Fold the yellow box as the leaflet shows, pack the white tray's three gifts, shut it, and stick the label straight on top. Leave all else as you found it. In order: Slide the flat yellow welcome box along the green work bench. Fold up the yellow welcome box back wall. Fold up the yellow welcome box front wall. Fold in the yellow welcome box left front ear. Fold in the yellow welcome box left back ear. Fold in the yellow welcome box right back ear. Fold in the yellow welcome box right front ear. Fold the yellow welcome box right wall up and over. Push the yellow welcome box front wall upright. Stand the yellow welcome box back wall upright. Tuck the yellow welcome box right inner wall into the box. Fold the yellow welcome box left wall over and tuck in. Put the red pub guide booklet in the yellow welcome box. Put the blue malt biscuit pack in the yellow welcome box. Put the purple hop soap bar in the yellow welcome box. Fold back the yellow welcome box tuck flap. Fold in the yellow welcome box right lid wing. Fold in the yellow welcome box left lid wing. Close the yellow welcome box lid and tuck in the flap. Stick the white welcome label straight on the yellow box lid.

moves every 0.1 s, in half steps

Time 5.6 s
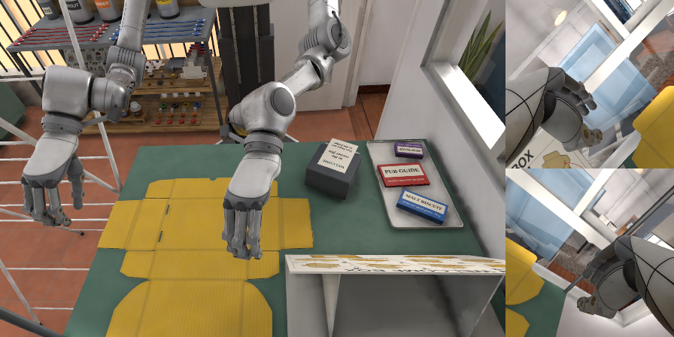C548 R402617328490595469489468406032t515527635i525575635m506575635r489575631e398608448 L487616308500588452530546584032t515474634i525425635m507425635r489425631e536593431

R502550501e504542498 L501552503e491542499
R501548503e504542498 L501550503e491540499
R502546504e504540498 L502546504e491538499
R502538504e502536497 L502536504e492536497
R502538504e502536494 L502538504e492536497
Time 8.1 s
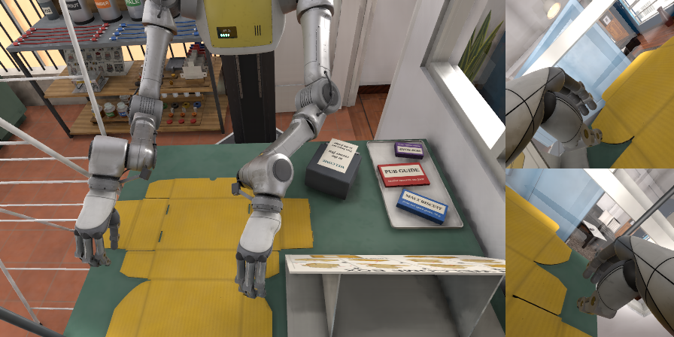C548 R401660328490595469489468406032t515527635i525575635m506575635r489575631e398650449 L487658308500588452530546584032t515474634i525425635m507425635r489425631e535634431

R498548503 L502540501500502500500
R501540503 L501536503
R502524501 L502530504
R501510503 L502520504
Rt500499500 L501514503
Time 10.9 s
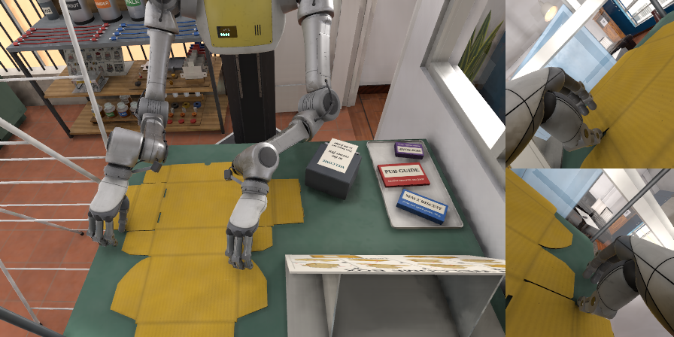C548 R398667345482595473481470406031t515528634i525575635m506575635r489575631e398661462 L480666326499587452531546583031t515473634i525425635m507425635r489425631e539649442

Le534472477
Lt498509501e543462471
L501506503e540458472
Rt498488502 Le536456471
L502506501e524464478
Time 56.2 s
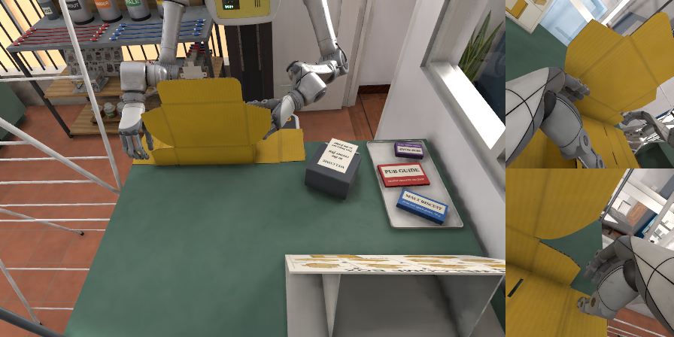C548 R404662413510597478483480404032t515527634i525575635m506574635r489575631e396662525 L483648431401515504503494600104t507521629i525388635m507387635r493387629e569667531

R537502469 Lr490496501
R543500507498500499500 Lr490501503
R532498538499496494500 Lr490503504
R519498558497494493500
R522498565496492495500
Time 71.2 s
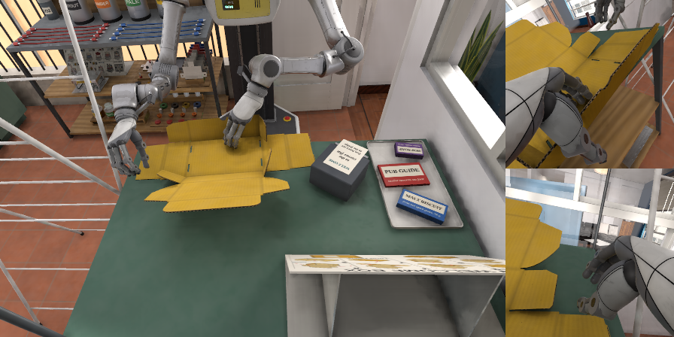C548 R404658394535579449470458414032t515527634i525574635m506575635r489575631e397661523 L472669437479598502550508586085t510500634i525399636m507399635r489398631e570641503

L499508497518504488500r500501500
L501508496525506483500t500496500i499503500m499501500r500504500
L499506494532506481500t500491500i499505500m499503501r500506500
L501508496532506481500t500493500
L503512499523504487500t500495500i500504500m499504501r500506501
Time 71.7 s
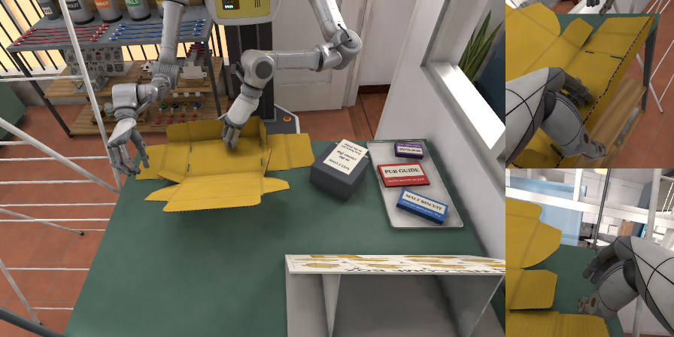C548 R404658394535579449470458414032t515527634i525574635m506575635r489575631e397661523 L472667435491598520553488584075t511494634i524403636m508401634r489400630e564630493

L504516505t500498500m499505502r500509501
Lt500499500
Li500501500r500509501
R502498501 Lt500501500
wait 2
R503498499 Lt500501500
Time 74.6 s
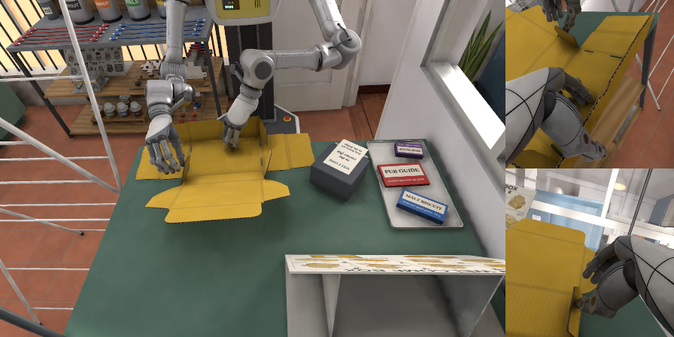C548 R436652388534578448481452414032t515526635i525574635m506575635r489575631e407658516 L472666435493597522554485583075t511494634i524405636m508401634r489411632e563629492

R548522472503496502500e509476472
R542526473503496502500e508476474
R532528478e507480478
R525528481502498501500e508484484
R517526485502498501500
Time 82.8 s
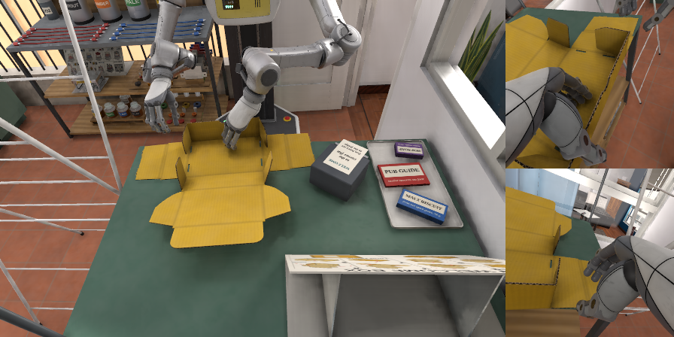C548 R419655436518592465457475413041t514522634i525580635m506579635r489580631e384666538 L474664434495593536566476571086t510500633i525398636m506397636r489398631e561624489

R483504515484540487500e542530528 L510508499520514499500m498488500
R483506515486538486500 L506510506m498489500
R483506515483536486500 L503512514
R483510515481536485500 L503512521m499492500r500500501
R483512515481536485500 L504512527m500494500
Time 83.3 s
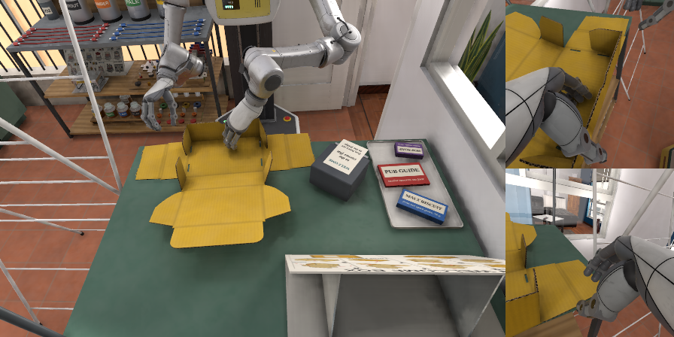C548 R415655439515584448430472434041t514522634i525580635m506579635r489580631e395673546 L475663435496591542570472566088t510500634i525398636m505393635r489397631e561622488

R483512515478534486500 L502514530m501497501
R483512515477532484500e534520535 L499514526t500501499m501501501
R481514514477530484500e526516534 L500514522m502505502
R479514513475530483500e502508530 L501516517m502507502
R479516513473528482500e499508531 L501522513m502509502
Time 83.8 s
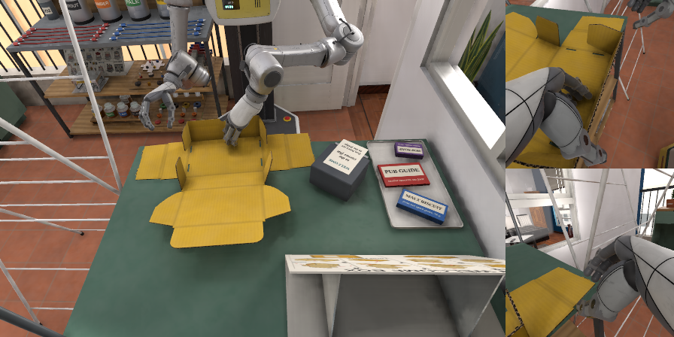C548 R409659441508568428409475466041t514522634i525580635m506579635r489580631e402678556 L475663439496591541570473566091t510500633i525398636m506389635r489397632e563624490

R477516513472524481500e511510534 L501524510t500499500m501510501r500501500
R476516511472522481500e501508532 Lm500510501
R476516511470522480500e488504528 Lm500508501
R474518509467520481500e496506531 Lm500502500
R472518510466518480500e508508534 Lt500499501m500499500
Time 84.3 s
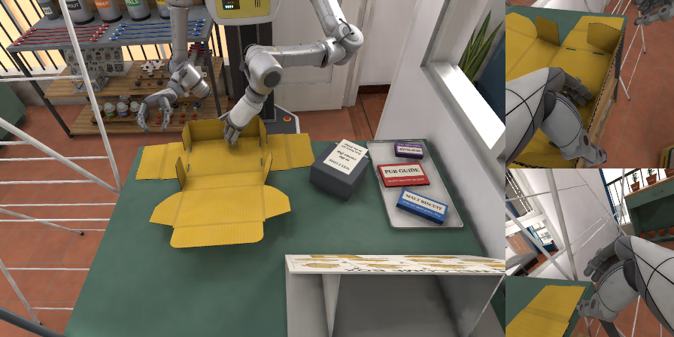C548 R402662444502545411401487492041t514522634i525580635m506579635r489580631e401680565 L475664439496591541570473567085t510500633i525398636m507401636r489397630e563624490

R470516509464516478500 Lm499498499
R477512506471510483500
R488506504 Lr499501502
R496500502497502498500 Lt500497500m500499500r498501502
hold
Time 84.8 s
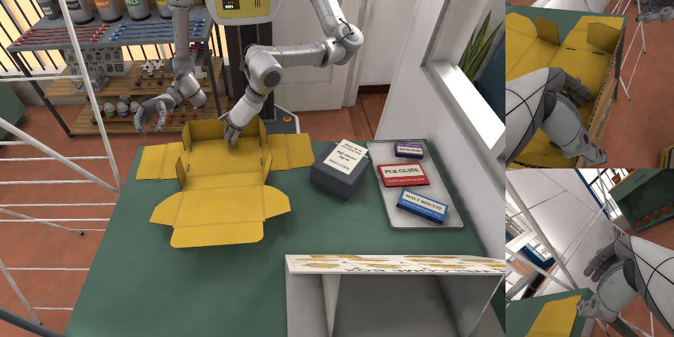C548 R397664445499528404400499501041t514522634i525580635m506579635r489580631e403681570 L475664439496591540570473567086t510501634i525398636m506399635r489397630e563624490

R500500500 Lr498501503
L503516509
L503508509
L504500512
L502494516
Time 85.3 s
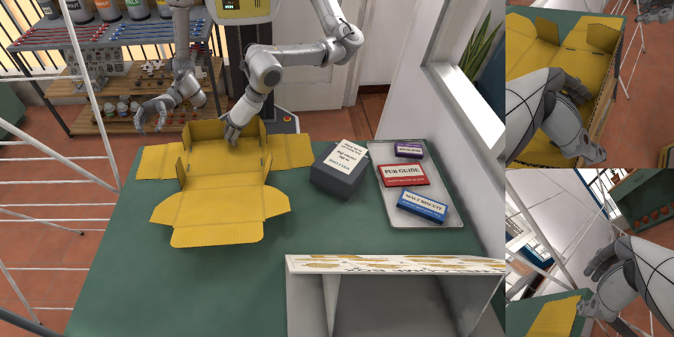C548 R397664444499528404400499501041t514522634i525580635m506579635r489580631e403681570 L476663439497591541570472566084t511499634i525398636m506398635r488395632e564623490

L503492521t500501500r499504501
L502494526
L501496527r501500499
L501498527r501499498e511498502
L502498526
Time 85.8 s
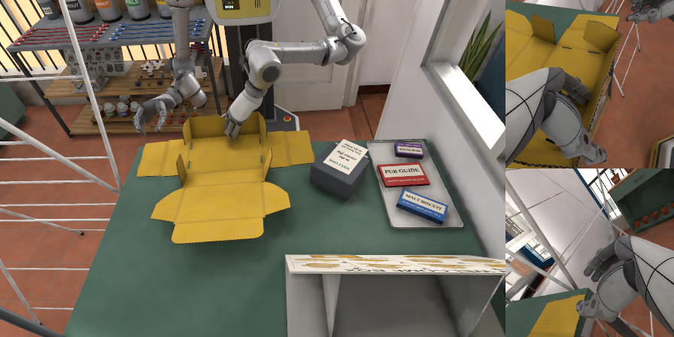C548 R397664444499528404400499501041t514522634i525580635m506579635r489580631e403681570 L476662445498590544570470565085t510499634i524398636m506398635r488398632e566624490

L501498520
L501498513
hold
L498502503494492501500
L493506503483474501500
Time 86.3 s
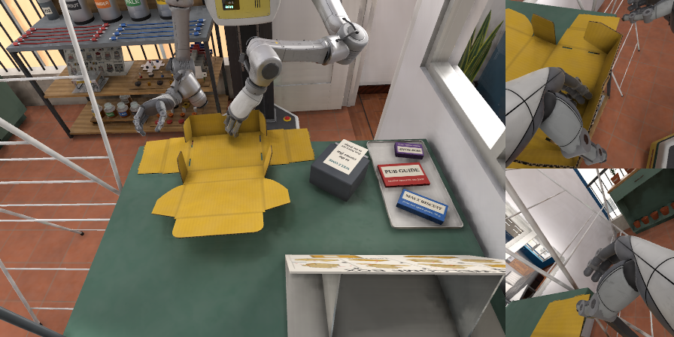C548 R397664444499528404400499501041t514522634i525580635m506579635r489580631e403681570 L476662448497590543568471567085t510499634i524398636m506398635r488398631e568624491

L488508499474458502500
L483510496468452505500
L478512493466450504500
L476516489465448503500
L477514484468454505500
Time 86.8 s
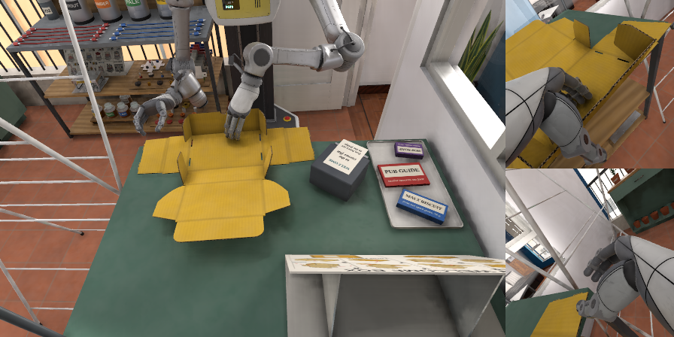C548 R397664444499528404400499501041t514522634i525580635m506579635r489580631e403681570 L471665444483598512533494594085t510499634i525398636m506398635r488398631e567636498

L479510484475464505500
L487510487484476502500
L493510493
L499512497
L502514501498500499500
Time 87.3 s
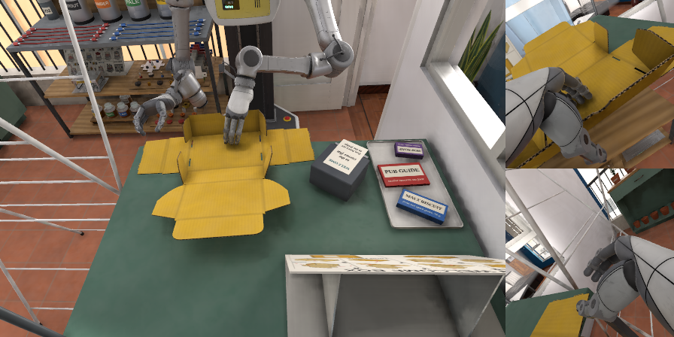C548 R397664444499528404400499501041t514522634i525580635m506579635r489580631e403681570 L468668440480598497515507599085t510500634i525398636m506398635r488398631e562643501

L502514501
L502514501
L502514501
hold
Lt500501500
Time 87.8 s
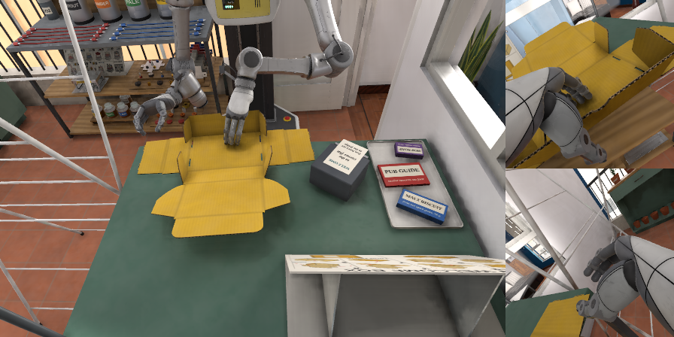C548 R397664445499528404400499501041t514522634i525580635m506579635r489580631e403681570 L468669440480598494515509598085t510500634i525398636m507398634r488398631e562644502

Lm499500502
hold
R500508500497502501500 L503512499508504498500
R502526501497504501500 L505510496514510497500
R503546499496506502500 L508508491521518494500
R504562498493508503500e508502506 L512508489524524492500t500499500
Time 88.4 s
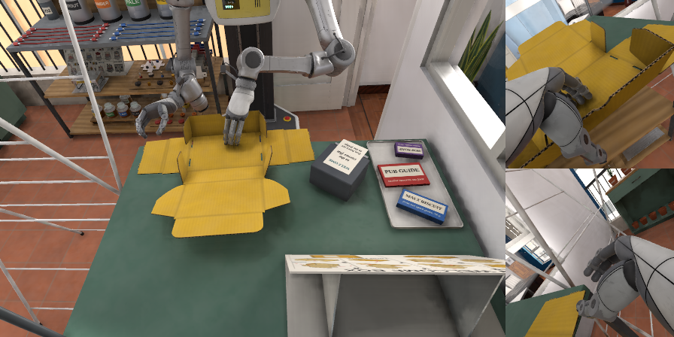C548 R397669445496526403400498504041t514522634i525580635m506579635r489580631e405682571 L469668440482598500522504597085t510501634i525398636m507400634r488398631e563641500

R502558489492508502500e506500492 L514508486526526493500m499497503
R502536475e505498474 L514508486526526493500
R502516465500502500500e504496464 L514510486526524493500m498493503
R502504465 L513512487523522494500m497491503
R501500477 L511514491518514495500m497489503
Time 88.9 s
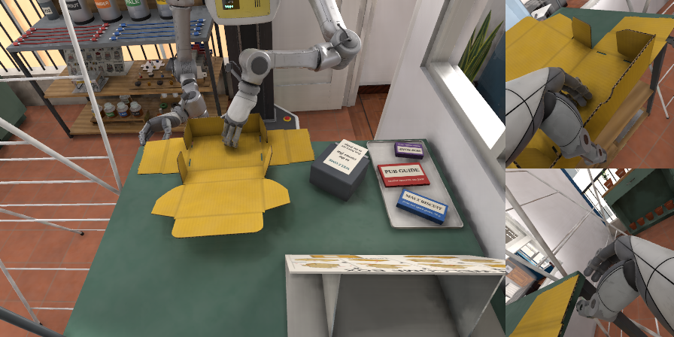C548 R397677439491522403400497508041t514522634i525580635m506579635r489580631e406681566 L471666437489598518542488590082t510500634i525398636m508405635r488399631e564630493

R501498488 L509516497512506496500m496486502r500497500
L508518498m496484502r500496500
Lm495483501r501496500
Lm495482501r500496500
Lt500500499m495481500
Lm495480500
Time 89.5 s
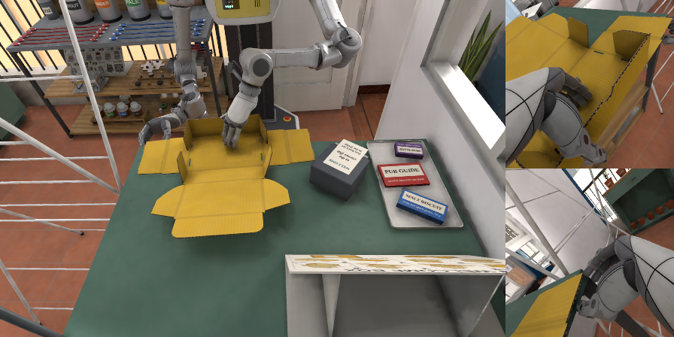C548 R397677437492522403400497508041t514522634i525580635m506579635r489580631e406681565 L471666436490597522547485587082t510500634i525398636m507404636r489397631e564629492

R501490498 Lm495479500
R500474500 Lm495479499
R501458498499494497500 Lm495478499
R500450493501484496500 Lt500500501
R502446487500468493500e451492506 Lm496479499r500501501
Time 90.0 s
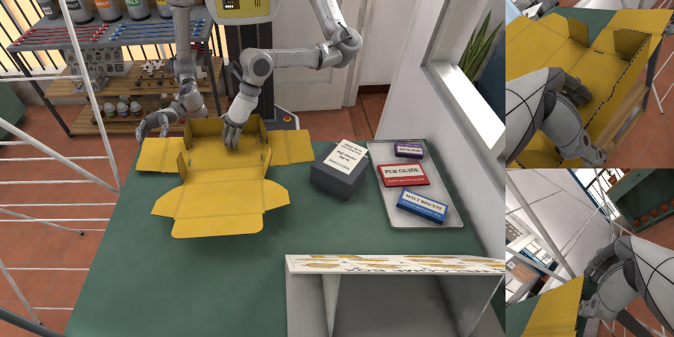C548 R398671437495523403400498505041t514522634i525580635m506579635r489580631e405681564 L472666436490597522547485587084t510500633i525398636m506400635r489395631e564629492

R505442482501450488500e416482511 Lm496479499
R513438480502442487500e396472505 Lr500503501
R527436477502442487500e392462488
R538442475511452488500e397452463 Lr500504500
R548448472524462489500e407440434 Lm498482500r500504500
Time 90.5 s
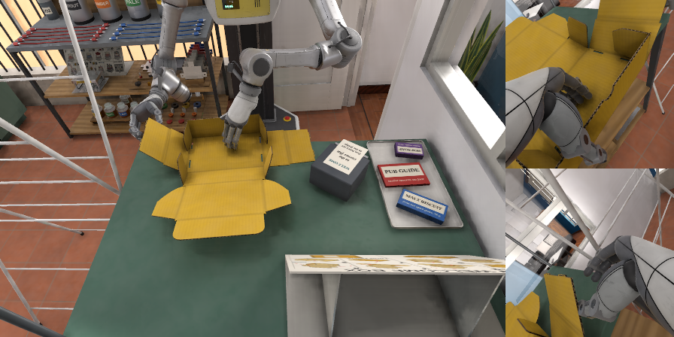C548 R404655431543523413410510458041t514522634i525580635m506579635r489580631e381673562 L472666436490597521546485588086t510500634i525398636m505397634r489396631e564629492

R554456469537472491500e428436409 Lm498483500r500504500
R555466467543480493500i500500501e457438395 Lm499483500r500501500
R558474467541486496500e484444394 L503520502m499485501r500499500
R558480467533490498500e505456405 Lm499486501
R552486472524494499500t500499501i500499500 Lm500487501
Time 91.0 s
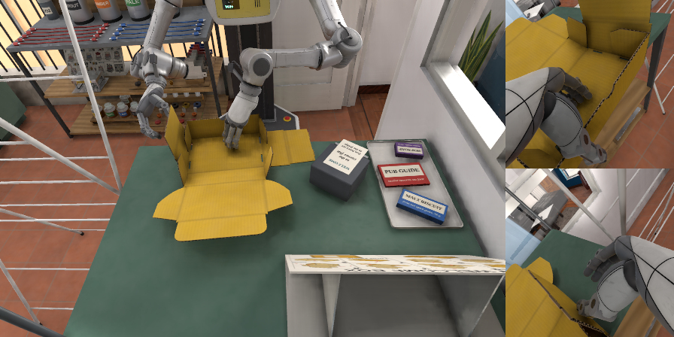C548 R418648425558544431419530450040t514523634i525580636m506579635r489580631e372659538 L472666436490597521546486588087t510500634i525398636m505395635r489398631e564629492

R544490484518502502500
R539494492513506506500 Lm500488501
R533498498509510508500
R530502498509510508500 Lm500489501
R532508499509508508500t499495500
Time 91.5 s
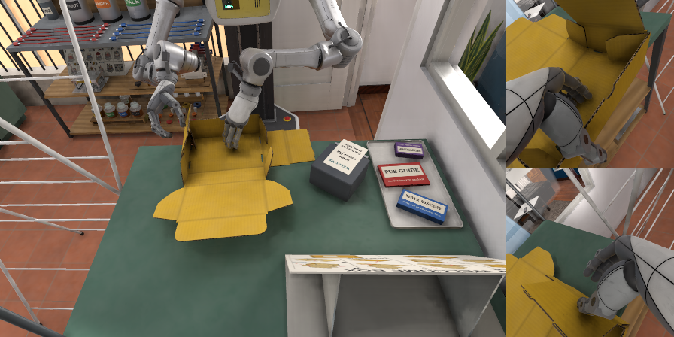C548 R429646422553555436415532458036t515527634i525579636m506579635r489580631e380656526 L472666436490597521545486588087t510500634i525398636m506395635r489398631e564629492

R531514497510508507500t499493501 Lm500490501
R529520496510508507500t498491501e527494474
R523522494510508507500t498490501 Lm501491501
R516526494513506506500t498490501 Lm501492501
R512524496512502503500t498490501
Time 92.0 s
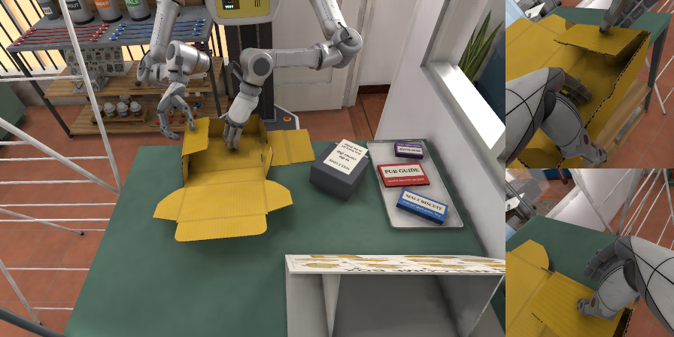C548 R434649422546563437411531466038t514525634i525579636m506579635r489580631e387655520 L472666436490597521545486588087t510500634i525398636m506395635r489398631e564629492

Lm500493502
Rt499495500
Lt500499500m500494502
Rt500500499
Rt500501500 Lm500495501
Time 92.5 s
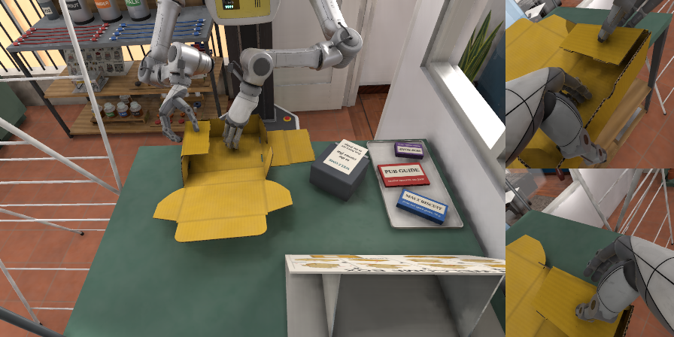C548 R435652422545566440411532467046t513517634i525579636m506579635r489580631e388655519 L472666436490597520545486588087t510500634i525398636m507396636r489398631e564629492

Rt500502500
Rt501503500
R498496499t500499500i500505500m500505501r500504500 Lm500496501
R496480499t499495499i500508500m500508500r500508500 Lm500497502
R487460501499500502500t499491499i500511500m500511500r500511500
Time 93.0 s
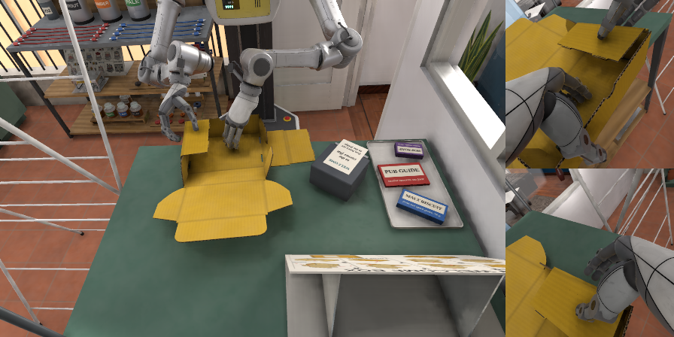C548 R435651422545566440411531467049t513517634i525582636m506582636r489582631e388654519 L472666436490597521545486588086t510499634i525398636m507396635r489398631e564629492

R469446503499496502500t498487499i500511500m500511500r500511500 Lm500497502
R453440502501488506500t498484499i500511500m500511500r500511500e455466492 Lm500497502
R444436501501474510500t497483499i500510500m500510500r500510500e434452495 Lm500498502
R450434503502462516500t498487499i500507500m500507500r500507500 Lt500501500
R465438510504450519500t499497500m500504500 Lm499498502
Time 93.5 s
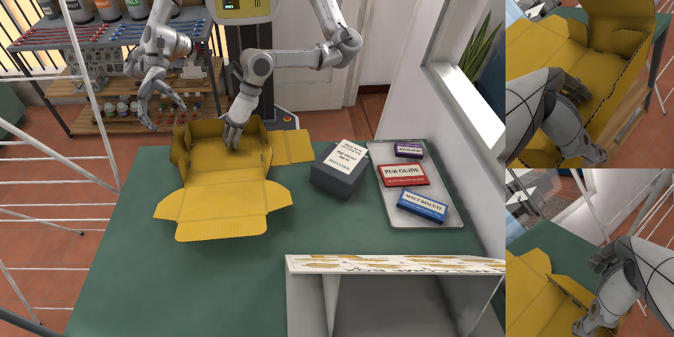C548 R424635422550570449416525452090t509494633i525600636m507600635r489601632e376645517 L472666435490597521545486588086t510500634i525398636m507396635r489398631e564629492

R486448514504446519500t501505501 Lm499499502
R507468514503454517500t501507501
R523486516502458516500
R535492516503454517500 Lt500499500m500500502
R541492518504446519500e481464489
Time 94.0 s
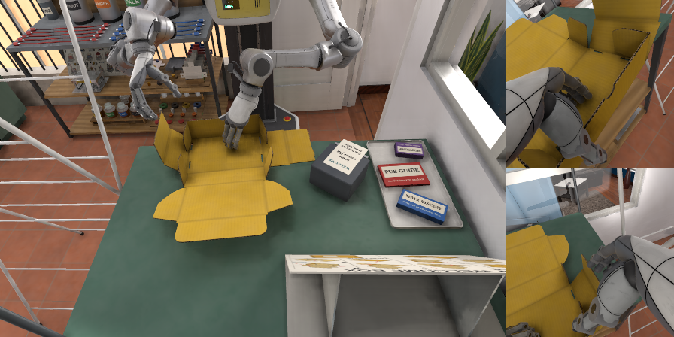C548 R426627427554580474441515421086t510500634i525602636m507602635r489602632e366635516 L472666435490597521546486588087t510500634i525398636m506396635r489398631e564629492

R544494517504442519500e483460486
R542500516503442521500 Lm500500502
R542506513503444521500 Lm500501502
R539514509504444519500
R537522506506442521500
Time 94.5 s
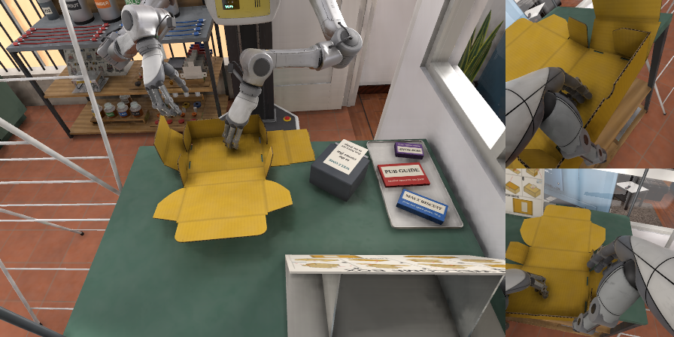C548 R436628432545589500481510402086t510500634i525602636m507602635r489602632e364626512 L472666435490597521545486588086t510500634i525398636m507397635r489398631e564629492

R536530504504442522500
R534540499503444521500 Lm500502502
R531548497504444519500
R527550496504444519500
R524554497502450518500
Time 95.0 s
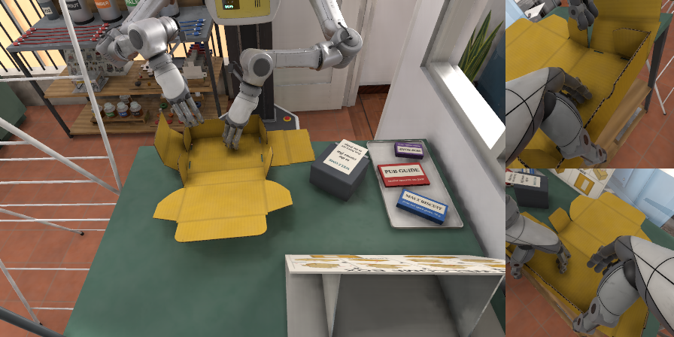C548 R444640433517596523536516408086t510500634i525602636m507602635r489602632e368620505 L472666435490597521545486588086t510500634i525398636m507397635r489398631e564629492

R521566497501468513500 Lm499502502
R517576497501484506500 Lm499503502
R509584497
R504578498
R503560499
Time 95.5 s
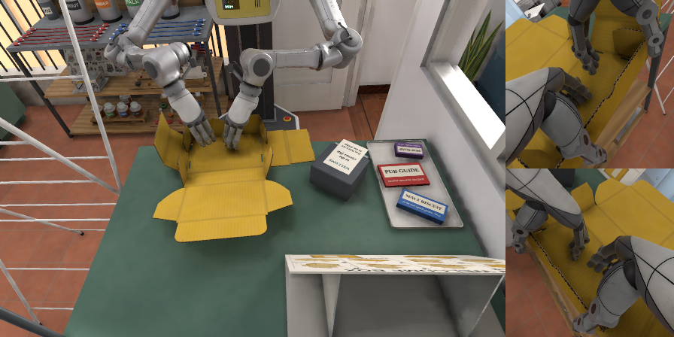C548 R447660433508596526549519415086t510500634i525602636m507602635r489602632e373627505 L472666435490597521546486588086t510500634i525398636m506397635r489398631e564629492

R503538499
R502530501 Lm500504502
R500526500
R500524500
R499526502t500502501
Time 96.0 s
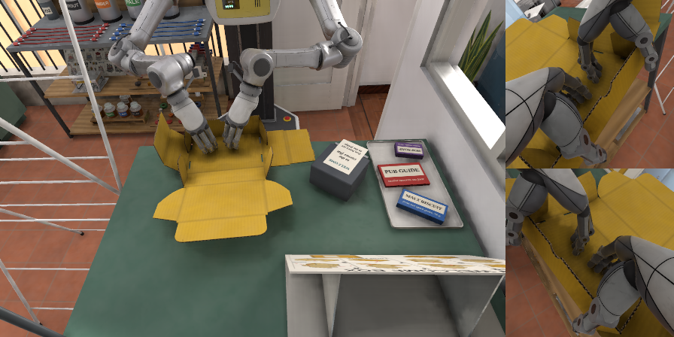C548 R447666432508597524549517414085t510499633i525602636m507600635r489600631e374630507 L472666436490597521546486588086t510500634i525398636m507396635r489398631e564629492

Rm499503501r499503500
R499524502 Lm499506501
Rm499505501r499504500
Rt500502500m498506502r499505500
Rr499506500 Lt500501500i500499500r500499500
Rm498507502r498507500 L503502507t499505500i500496500m500502502r500495500
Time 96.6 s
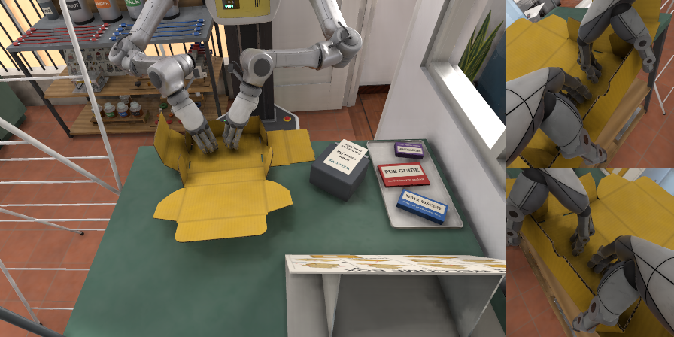C548 R447666432509597522549515414083t510500634i525602636m507598634r489599631e374631508 L472666436490597521546486588086t510500634i525398636m506396635r489398631e564629492

Rm498508502 L506476506t499508500i500492500m500497502r500492500
Rm498509502r498508500 L510446499509500501500t499509499i500492499m500494501r500491500
Rm497510502r498509500 L514420490506496506500t499505499i500495499m500492499
Rm497511502r498510500 L520422480504490522500m500494499
Rm497512502 L527442470507482540500m500497499
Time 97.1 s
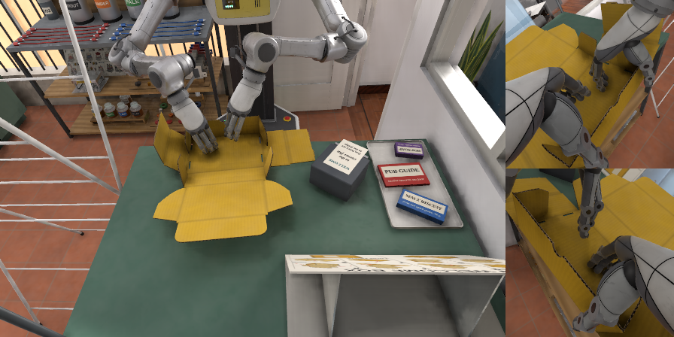C548 R447666432509597522549515414083t510501634i525602636m507599635r489600631e374631508 L475652435483595524544485589104t509510633i525390636m506389636r489387632e567623491

Rm497512502r498510500 L537458459507476550500
Rm497512502 L537462455507474555500
Rm497513502 L537466452507472555500
Rt500500499m497514501r499509499 L536474449507472555500
Rm497515501 L537482445506474557500
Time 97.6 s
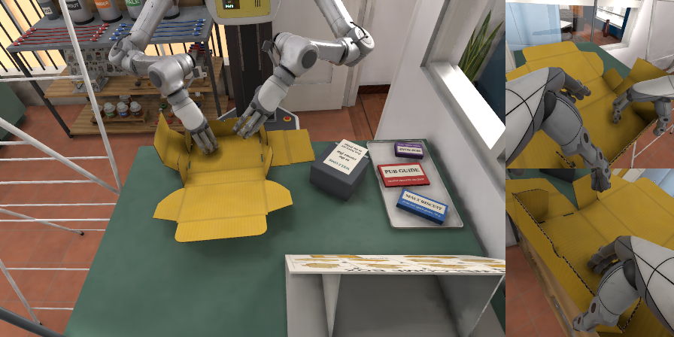C548 R447666432509597521549514414083t510501634i525602636m507599636r488603632e373631508 L482640423436574520526497596104t509510633i525389635m506387635r489387632e577634501

L534490441506474557500
Rt500499500m497516500r500505499 L534500438506472557500e492552533
Rm497517500r500503500 L532506437507472555500e480550530
Rm497518500r500502500 L529514438507472555500e467552528
Rt500500501m497519500r500501500 L526520443505472554500
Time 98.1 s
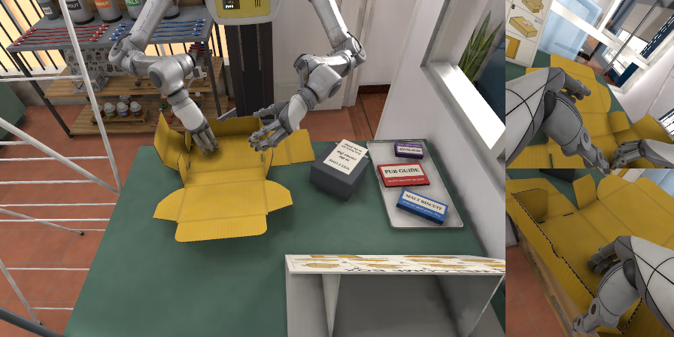C548 R447666432509597521549514414084t510500633i525602636m507598635r488607631e373631508 L490638407406533503504500600104t509510633i525389635m506387635r489387632e573646509

Rr500499500 L519536457504478541500
Rm497520500 L512552472503488521500
Rm497521499r500498500 L504558486
Rt500502500r500497501 L501552496501498503500
Rm496522499r501496501 L500536500
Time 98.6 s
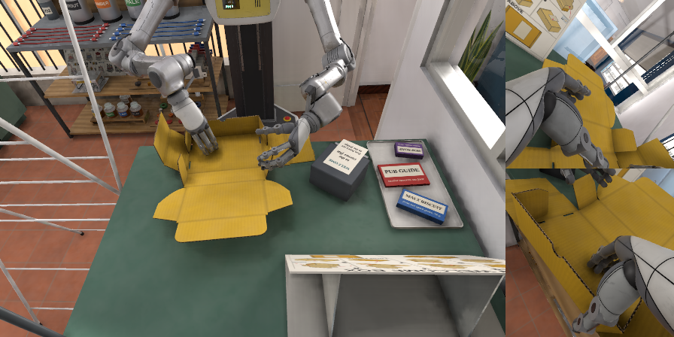C548 R447666432509597522549514414085t510499634i525602636m507599635r488607631e373631508 L493648400401514494494499600104t509510633i525389635m506387635r489387632e568653512

Rm496523499r501495501
Rt500502500r500494501
Rm497522499r500494501
Rm497522499r500495501
hold
Rr500495500
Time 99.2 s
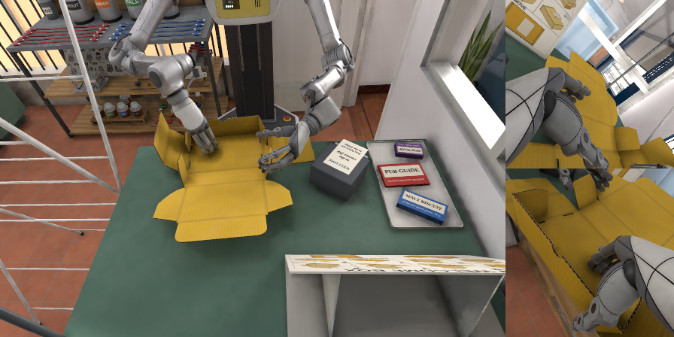C548 R447666432509597521549514414084t510501634i525602636m506601635r489604631e373631508 L493650400401514494494498600104t509510633i525389635m506387635r489387632e567653513

L498502496
Rt500500501
Rr500501500
Rm498521499r500503500
Ri500501500m499510501r500501500
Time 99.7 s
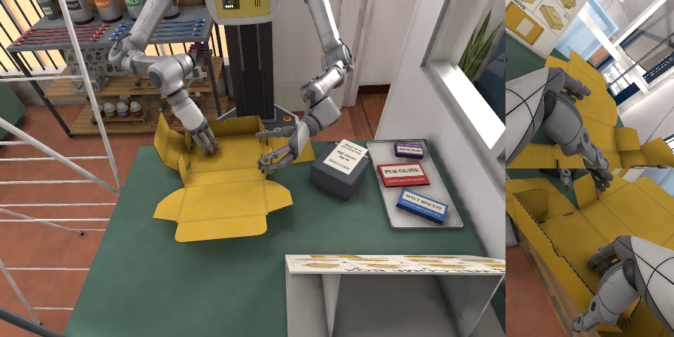C548 R447666432509597522549515414086t510500634i525602636m506602634r489601631e373631508 L493650400401514494494498600104t509510633i525389635m506387635r489387632e567653512

Rt500507500i500497500m500500501r500497500 Lt499505498
Rt500514501i499493501m500496501r499496500 L498502499t499511496
Rt500519500i499490501m500494501
Rt500512500i500496500m500496501
Rt499505501i500502500m500497502
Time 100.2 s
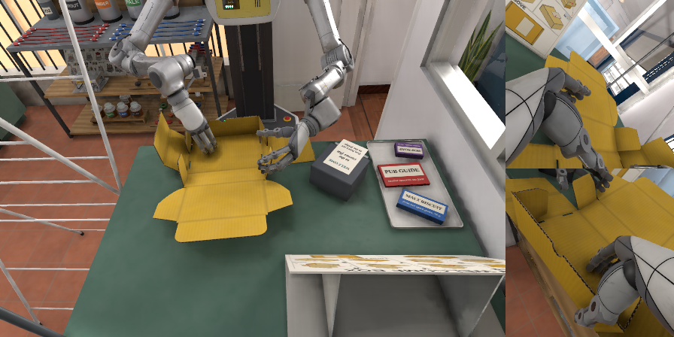C548 R447666432509597521549514414071t512509634i524594636m507600634r489599631e373632508 L492651400401514494494498600104t507521629i525389635m506387635r489387632e567653512

Rt499498501i500505500m500498502
Rt499497500i500505499
Rt499499500i500504499m499499501
Rt499499500
Ri500502500m499500502
Rt499500500i500502500
Rm500501502
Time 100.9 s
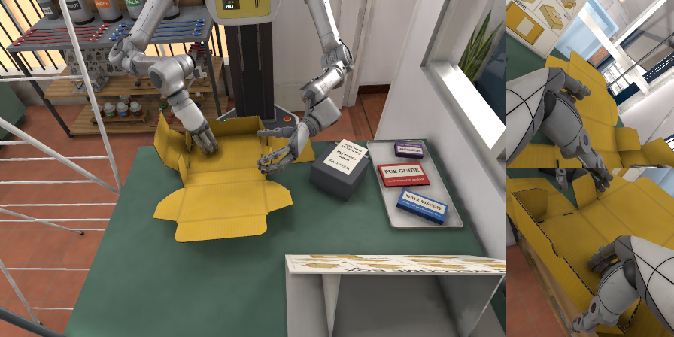C548 R447666431509597521549514414086t510499634i524602636m507599634r489598631e374631508 L493651400401514494494498600104t507521629i525389635m506387635r489387632e567653512

hold
Rt500503500i500499500
Rt500504500m500500501
L499500502
Rt500501501
Ri500501500m499501502
hold
Rt500502500
Rt500507500i500498500m500499501
Rt500511501i500495501m500498502 L500502507
Rt500509501 L499504516
Rt500504501i500499500m499499502 L499498523
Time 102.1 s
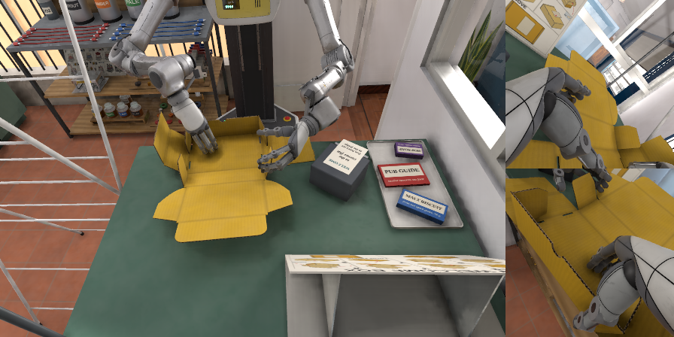C548 R447666431509597521549514414080t511503634i524598636m507599634r489598631e373631508 L492651401401514494494498600104t507521629i525389635m506387635r489387632e568654514

Rt499501500i500502499m499500501 L498484525504500501500
Rt499500500i500503499 L498478528507500500500r499501500
Rt499499500i500503500 L497476529509500501500r498503500
L498478532509500501500r497505501
Ri500501500 L497482534509500501500r497506501
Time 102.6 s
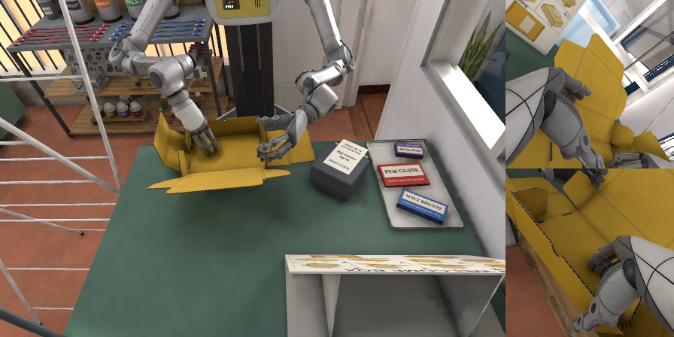C548 R447666431509597521549514414084t510500634i525601636m507599634r489598631e374631508 L492646409401514494493493600104t507521629i525389635m506387635r489386631e570657519

Rt500501500i500501500m500501502 L497488534r497506502
Rt500501500 L497494537504502501500r498505502
L496498538r499503503
Rt500500501 L496502538r500501502
L496506538r501499501
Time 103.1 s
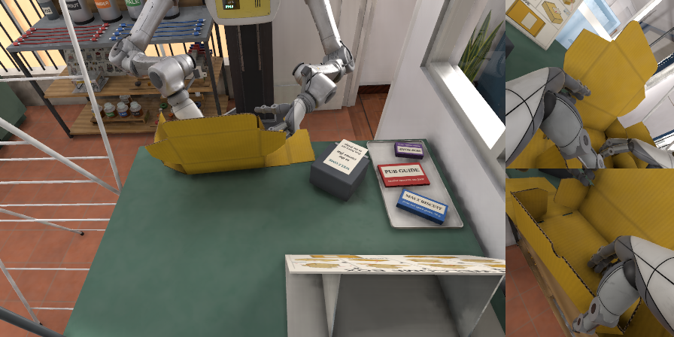C548 R447666431509597521549515414086t510498634i525602636m507599634r489598631e374631508 L491644418401514495494490599104t507521629i525389635m506387635r488388633e571661525

L496510538r501498499
Rt500507501i500498500m499500502 L498516532497500501500r499498497
Rt501515501i500494500m499498501 L499522523493500500500r497495496
Rt501522501i500490501m499495502 L499524516486500500500r495497497
Rt500520500m500495501 L498528511479500498500r492502500
